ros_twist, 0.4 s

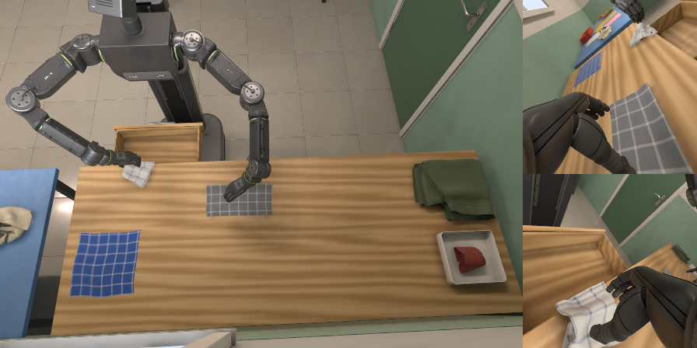R 423 -126 858, 4 -6 -100, -37 92 -7, 53, tips 13 6 104, 18 72 105, 3 72 105, -11 72 102, -23 74 91. L 588 351 888, 0 0 -100, -34 94 0, 81, tips 12 10 103, 18 -89 104, 3 -90 105, -11 -91 102, -23 -85 87. Base. Camera 1063 432 2217, -38 2 -92, 5 100 0

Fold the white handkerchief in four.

right_twist: {linear: {x: 0.006, y: 0.002, z: 0.012}, angular: {x: 0.03, y: 0.01, z: -0.58}}
right_gripper: {position: 0.052}
right_thumb: {thumb_x: 0.000, thumb_y: 0.000, thumb_z: 0.000}
right_index: {index_x: 0.000, index_y: 0.000, index_z: 0.000}
right_middle: {middle_x: 0.000, middle_y: 0.000, middle_z: 0.000}
right_ring: {ring_x: 0.000, ring_y: 0.000, ring_z: 0.000}
right_little: {little_x: 0.000, little_y: -0.003, little_z: 0.000}
left_twist: {linear: {x: 0.000, y: 0.000, z: 0.000}, angular: {x: 0.00, y: 0.00, z: 0.00}}
left_gripper: {position: 0.081}
left_thumb: {thumb_x: 0.000, thumb_y: 0.000, thumb_z: 0.000}
left_index: {index_x: 0.000, index_y: 0.000, index_z: 0.000}
left_middle: {middle_x: 0.000, middle_y: 0.000, middle_z: 0.000}
left_ring: {ring_x: 0.000, ring_y: 0.000, ring_z: 0.000}
left_little: {little_x: 0.000, little_y: 0.000, little_z: 0.000}
cmd_vel: {linear: {x: 0.000, y: 0.000}, angular: {z: 0.000}}
